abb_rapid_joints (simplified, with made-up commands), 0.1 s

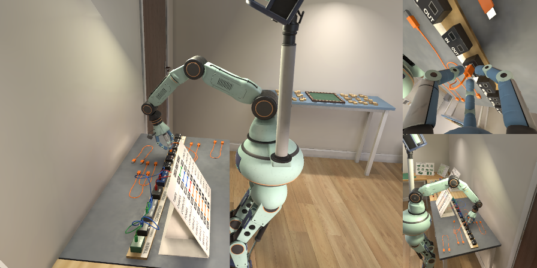R joints 12 57 77 -5 64 52, 476 -130 78, -41 -1 -91, 44 -88 -19, 25, tips 0 -21 146, 17 10 147, -17 10 147. Torso joints 313. Base. Camera 201 1372 843, 6 -91 -41, -100 -8 4
MoveAbsJ [12.2,57.0,77.4,-4.9,64.2,52.2], v10, fine, tool0;
g_MoveTo 24.5;
Set_thumb [0.0,-20.7,146.4];
Set_index [17.1,9.9,146.5];
Set_middle [-17.4,10.5,147.0];
Set_torso [312.7];
Set_base [0.0,0.0,0.0];

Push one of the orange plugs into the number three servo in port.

MoveAbsJ [13.8,47.6,94.1,-1.8,43.2,48.6], v800, fine, tool0;
g_MoveTo 24.6;
Set_thumb [0.0,-20.5,146.4];
Set_index [16.9,10.0,146.2];
Set_middle [-17.3,10.4,147.0];
Set_base [-0.1,0.0,0.0];
